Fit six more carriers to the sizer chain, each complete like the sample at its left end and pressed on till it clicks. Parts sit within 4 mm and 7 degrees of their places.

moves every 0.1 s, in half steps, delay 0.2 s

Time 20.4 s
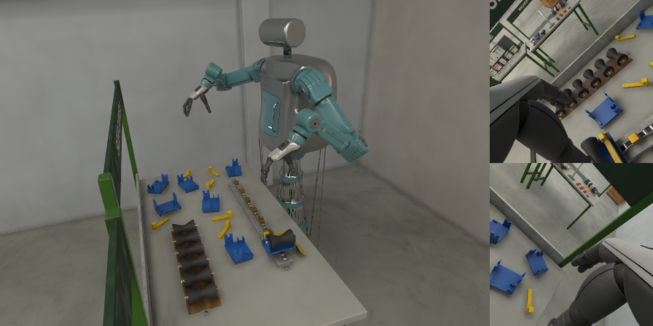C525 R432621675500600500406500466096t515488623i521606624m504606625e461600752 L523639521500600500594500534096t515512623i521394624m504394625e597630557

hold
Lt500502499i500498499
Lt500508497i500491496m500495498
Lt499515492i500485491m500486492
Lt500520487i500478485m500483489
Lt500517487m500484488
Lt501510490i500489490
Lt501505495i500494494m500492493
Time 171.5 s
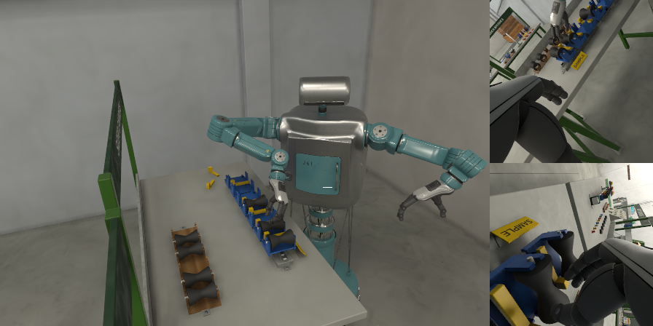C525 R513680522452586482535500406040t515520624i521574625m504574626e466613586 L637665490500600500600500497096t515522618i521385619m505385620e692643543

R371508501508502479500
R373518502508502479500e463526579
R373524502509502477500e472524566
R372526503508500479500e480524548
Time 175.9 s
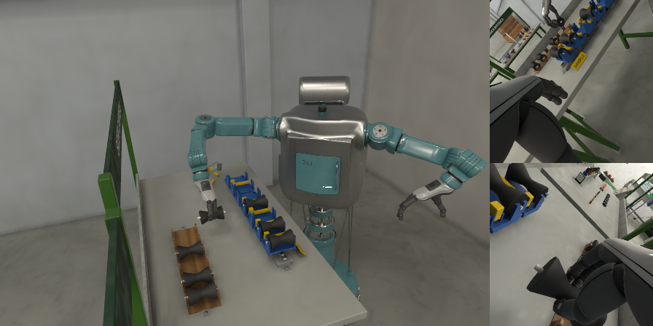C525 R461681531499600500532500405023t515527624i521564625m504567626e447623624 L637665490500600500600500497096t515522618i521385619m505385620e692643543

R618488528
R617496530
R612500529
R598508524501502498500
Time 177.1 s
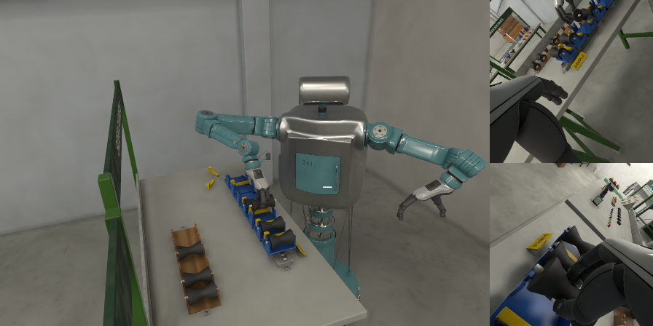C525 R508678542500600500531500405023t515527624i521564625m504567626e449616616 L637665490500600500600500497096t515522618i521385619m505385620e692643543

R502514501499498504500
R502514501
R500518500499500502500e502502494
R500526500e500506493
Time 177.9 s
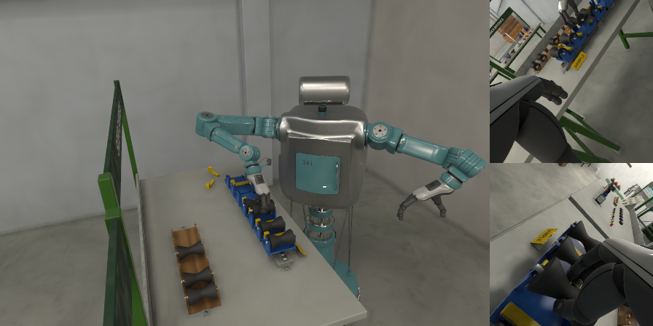C525 R508686542497600499532500405023t515527624i521564625m504567626e449619614 L637665490500600500600500497096t515522618i521385619m505385620e692643543

R500516500
R500512500
hold
R500502500
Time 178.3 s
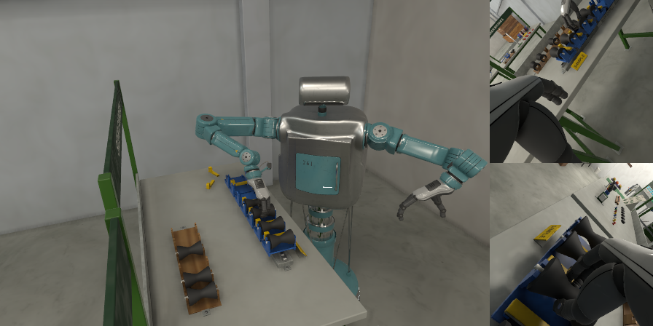C525 R508689542497600499532500405023t515527624i521564625m504567626e449620613 L637665490500600500600500497096t515522618i521385619m505385620e692643543

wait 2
Rt501508499i500495499m500496499
Rt501500500i500500501m500499500
Rt500499500i500501500m500501500
Rt500499500i500502500m500502500
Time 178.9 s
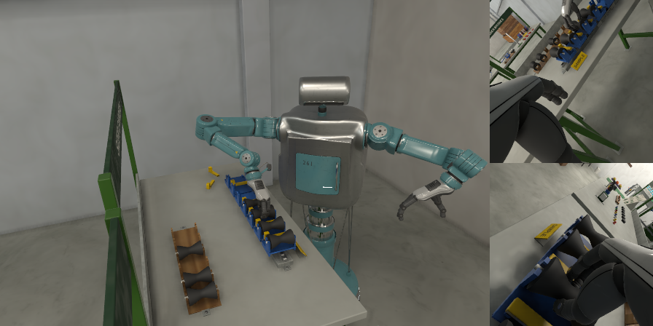C525 R508690542497600499532500405024t515527625i521565625m504567626e449621613 L637665490500600500600500497096t515522618i521385619m505385620e692643543

Rt500498499i500502499m500503499
Rt500498500i500503500m500503500
Rt500495500i500506500m500504500
Rt500497500
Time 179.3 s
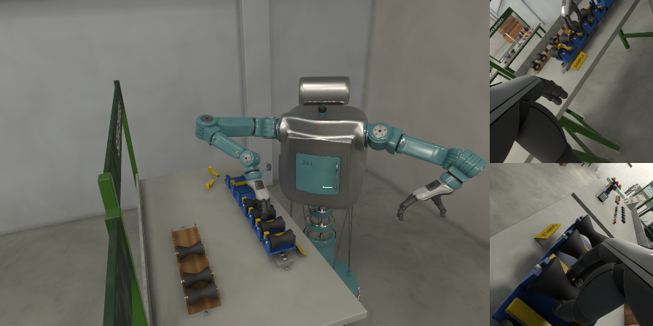C525 R508690542497600499532500405028t515525625i521567626m504569626e449621613 L637665490500600500600500497096t515522618i521385619m505385620e692643543

hold
hold
hold
hold
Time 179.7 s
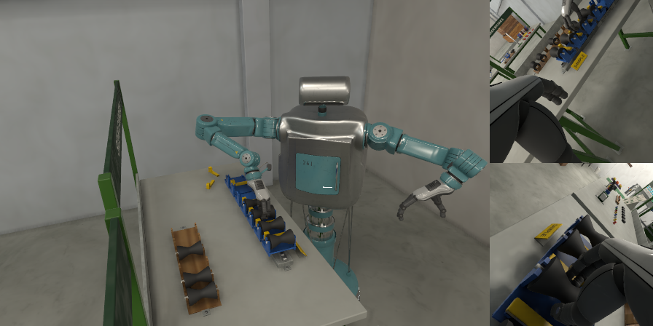C525 R508690542497600499532500405036t515521624i521572626m504573626e449621613 L637665490500600500600500497096t515522618i521385619m505385620e692643543

hold
hold
hold
R500474500
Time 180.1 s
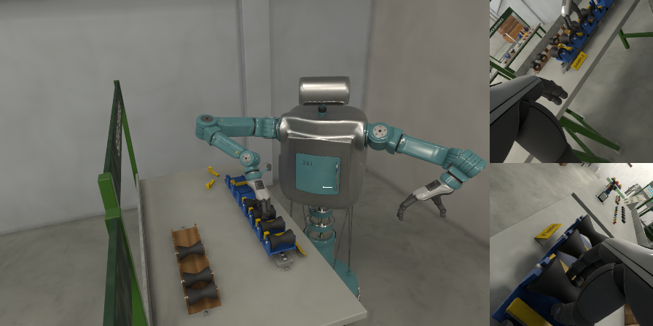C525 R508690542497600499532500405037t515521624i521572626m504573626e449621613 L637665490500600500600500497096t515522618i521385619m505385620e692643543

R500446500
R500432500
R502438501m500499500
R500462500
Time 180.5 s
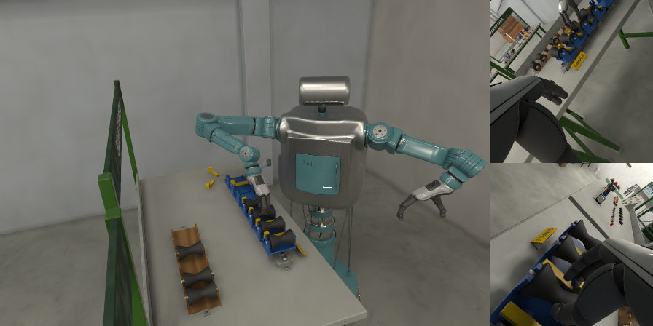C525 R508683542497600499532500405037t515521624i521572626m504573626e449619614 L637665490500600500600500497096t515522618i521385619m505385620e692643543

R500486500
hold
hold
B500500498
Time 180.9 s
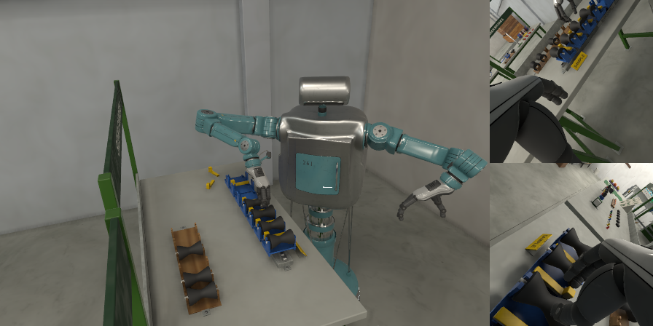C525 R508676542497600499532500405036t515521624i521572626m504572626e450615616 L637665490500600500600500497096t515522618i521385619m505385620e692643543

B500502492
B501504484
B503506476
B504508468
B505510460
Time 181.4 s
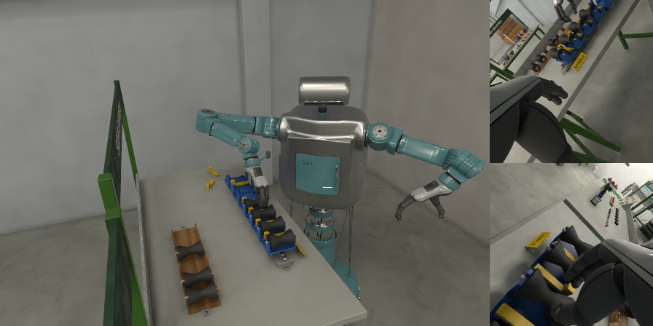C525 R506676544497600499530500405036t515521624i521572626m504572626e450615619 L634665488500600500600500495096t515522618i521385619m505385620e691643540

B505512452
B506514446
B507516440
B508517434
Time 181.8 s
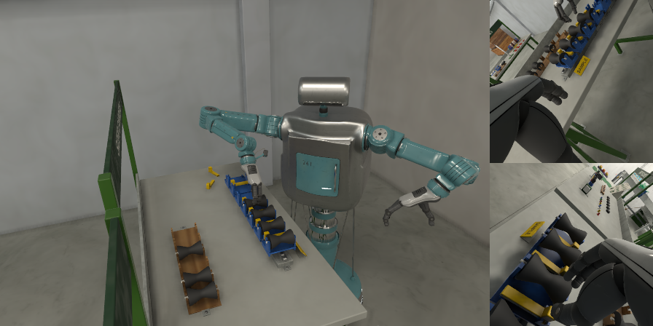C525 R500676550497600499518500402036t515521624i521572626m504572626e453615631 L620665480500600500599500483096t515522618i521385619m505385620e683643524

B509517429
B509518426
B509519423
B509520420
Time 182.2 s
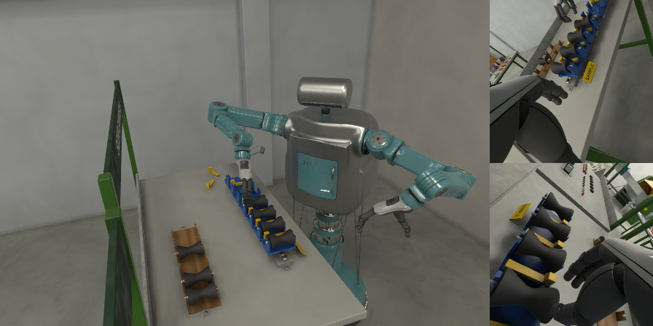C525 R491676562497600500499500400036t515521624i521572626m504572626e461615651 L595665469500600500593500464096t515522618i521385619m505385620e665643501

B510520419
B510520418
B510520419
B510520420
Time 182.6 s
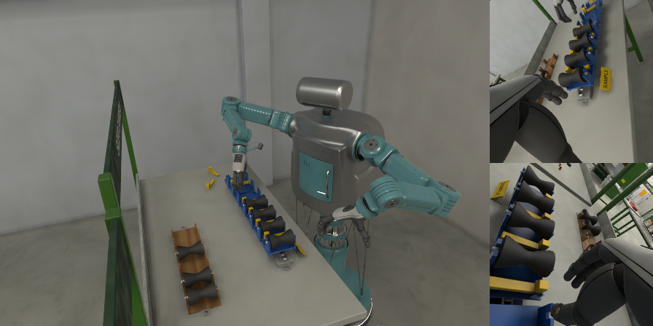C525 R484676579497600501475500403036t515521624i521572626m504572626e477615673 L563665464501600500582500442096t515522618i521385619m505385620e638643478

B510520422
B509519425
B508518429
B508516433
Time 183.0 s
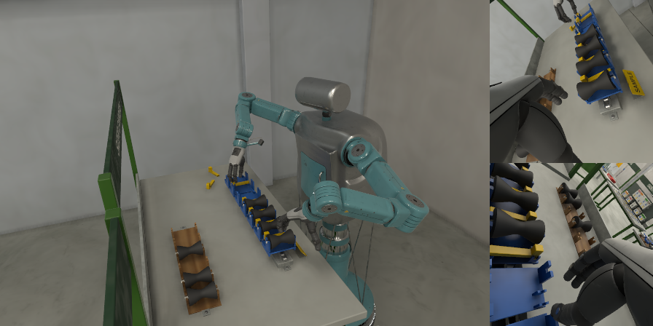C525 R481676597497600501452500412036t515521624i521572626m504572626e497615690 L530665466501600500565500424096t515522618i521385619m505385620e606643461

B507515438
B507514444
B506513451
B505511458
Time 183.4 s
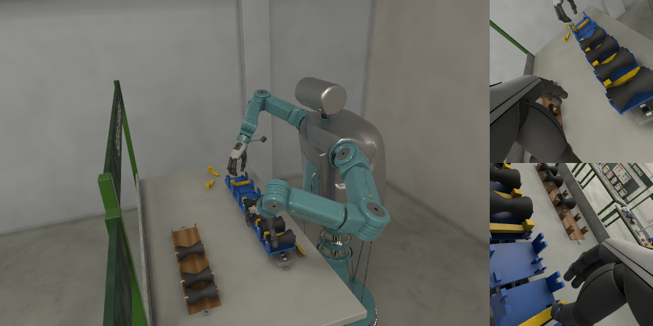C525 R483676615498600502433500426036t515521624i521572626m504572626e521615702 L500665476501600500546500411096t515522618i521385619m505385620e570643453

B503509465
B503506473
B502504482
B501503490
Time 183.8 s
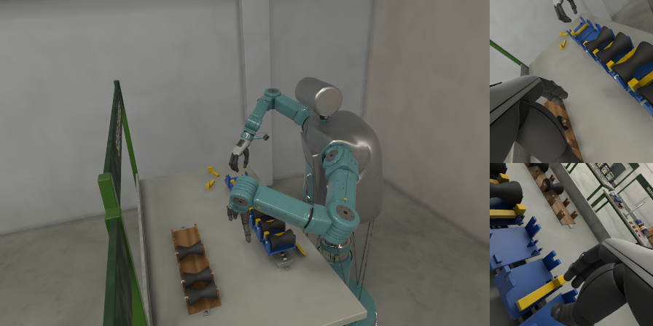C525 R485676623498600502425500434036t515521624i521572626m504572626e531615705 L486665483501600500536500407096t515522618i521385619m505385620e557643453

hold
hold
hold
hold
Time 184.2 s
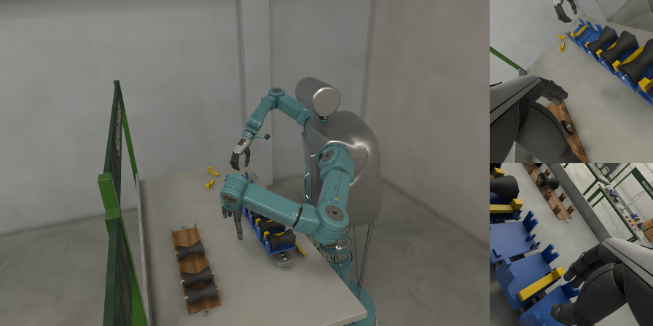C525 R486676625498600502423500436036t515521624i521572626m504572626e534615706 L482665486500600500533500405096t515522618i521385619m505385620e551643453

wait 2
Ri500501500
Rt500493501i499509501m500494497
Rt500482502i497520501m501478480
Rt500472500i495526499m502474463
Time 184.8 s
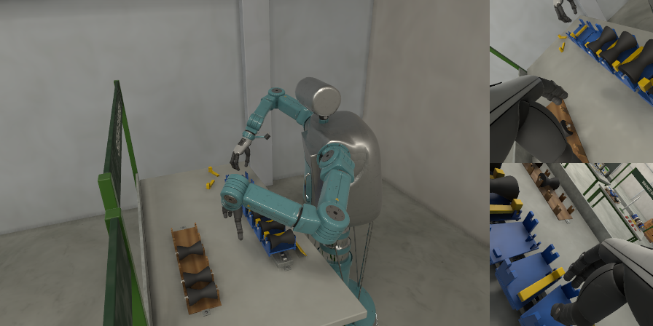C525 R486676625498600502423500436036t515521624i521573626m504572626e534615706 L482665486500600500533500405096t515522618i521385619m505385620e552643453

Rt500473498i495524497m502480457
Ri497515497m501492471
Rm501498484
Rt500497499m500499493
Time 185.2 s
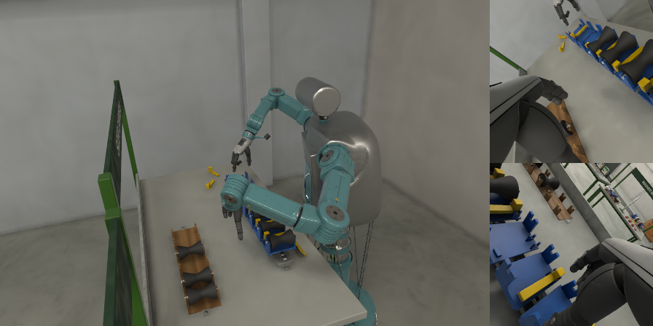C525 R486676625498600502423500436061t515496625i517599626m506546591e534615706 L482665486500600500533500405096t515522618i521385619m505385620e552643453

hold
R494502508500506500500t500508501i499495501
R481504526500518500500t500514501i499490501
R468508544500532500500t500515501i500489501
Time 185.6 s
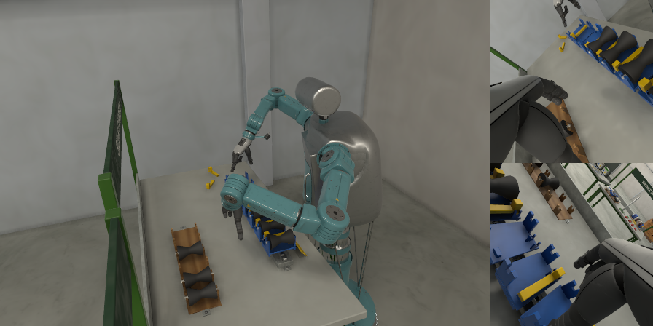C525 R486676625498600502423500436071t515488623i516606624m506543575e534615706 L482665486500600500533500405096t515522618i521385619m505385620e552643453

R457510556500540500500t500512500i500487500
R453510562498544499500t500512500i500487500
R450512565500546500500t500514500i500487500
R450512565500548500500t500514500i500487500
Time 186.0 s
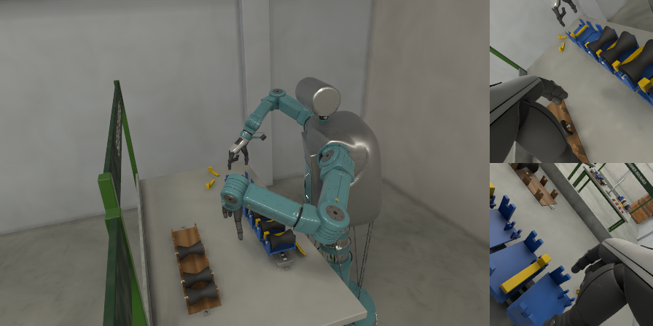C525 R480678633499600502412500453050t515503624i515593625m506543574e536617707 L482665486500600500533500405096t515522618i521385619m505385620e552643453

R450512565500548500500t500511500i500487500e497502498
R449514567499548502500t500499500i500499500e495498496
R449518567499548502500t500503500i500495500m500500499e489502495
R450518565500548500500t500501500m500501500
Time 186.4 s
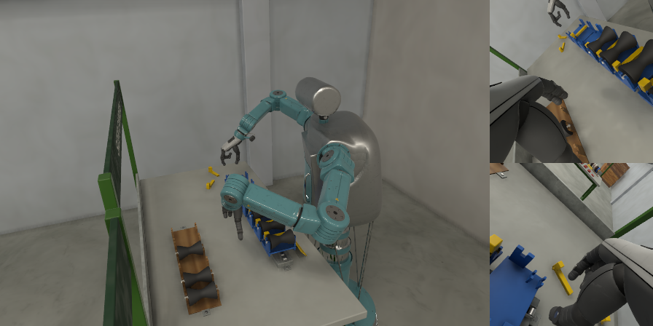C525 R470680647500600502401501485027t515518624i515577625m506543574e537619708 L482665486500600500533500405096t515522618i521385619m505385620e552643453

R450520565500548500500t500504500
R450520565502548501500t500501500i500499500m500500501
R450520565502548501500t500506499i500494499m500500499
R450518565500548503500t500501500i500499500m500500501
